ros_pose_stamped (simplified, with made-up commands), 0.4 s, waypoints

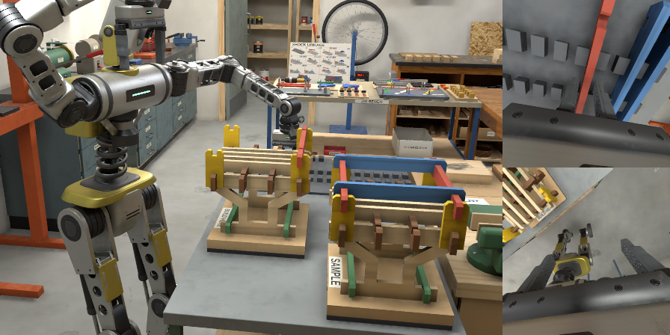R 300 -200 491, 0 0 -100, 0 -100 0, 110. L 329 502 51, -1 1 -100, -93 -38 0, 25. Base. Camera 1126 -1145 661, -47 82 -32, 87 50 1
right_pose: {position: {x: 0.3004, y: -0.1998, z: 0.4907}, orientation: {x: 1.000, y: 0.000, z: 0.000, w: 0.000}}
right_gripper: {position: 0.1100}
left_pose: {position: {x: 0.3291, y: 0.5020, z: 0.0507}, orientation: {x: -0.830, y: 0.558, z: 0.004, w: 0.001}}
left_gripper: {position: 0.0253}
base: {forward: 0.0000, left: 0.0000, turn_left: 0.000}

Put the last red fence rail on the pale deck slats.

right_pose: {position: {x: 0.3003, y: -0.1998, z: 0.4907}, orientation: {x: 1.000, y: 0.000, z: 0.000, w: 0.000}}
left_pose: {position: {x: 0.3295, y: 0.5015, z: 0.0301}, orientation: {x: -0.830, y: 0.558, z: 0.004, w: 0.002}}
